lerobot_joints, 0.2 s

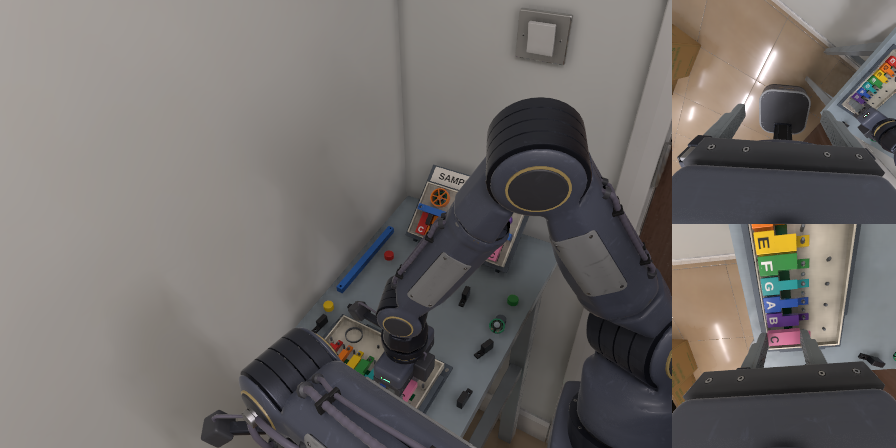R joints -34 37 -44 123 8 25 16, 381 -225 44, 4 -2 -100, -45 -89 0, 46. L joints -30 29 3 86 -19 77 38, 444 39 264, 0 0 -100, 0 -100 0, 110. Torso joints 501. Base. Camera 324 285 901, 18 -71 -68, -98 -13 -12
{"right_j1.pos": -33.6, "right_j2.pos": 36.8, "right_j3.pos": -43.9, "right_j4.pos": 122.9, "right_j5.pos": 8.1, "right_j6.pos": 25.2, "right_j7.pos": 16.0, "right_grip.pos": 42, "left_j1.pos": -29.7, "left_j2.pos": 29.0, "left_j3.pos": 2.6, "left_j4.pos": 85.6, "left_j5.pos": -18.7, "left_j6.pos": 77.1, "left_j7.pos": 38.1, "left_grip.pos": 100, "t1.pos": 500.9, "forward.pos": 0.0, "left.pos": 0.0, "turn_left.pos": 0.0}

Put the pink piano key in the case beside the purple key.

{"right_j1.pos": -31.8, "right_j2.pos": 37.4, "right_j3.pos": -42.6, "right_j4.pos": 123.0, "right_j5.pos": 8.9, "right_j6.pos": 24.0, "right_j7.pos": 15.4, "right_grip.pos": 34, "left_j1.pos": -29.7, "left_j2.pos": 29.0, "left_j3.pos": 2.6, "left_j4.pos": 85.6, "left_j5.pos": -18.7, "left_j6.pos": 77.1, "left_j7.pos": 38.1, "left_grip.pos": 100, "t1.pos": 500.9, "forward.pos": 0.0, "left.pos": 0.0, "turn_left.pos": 0.0}
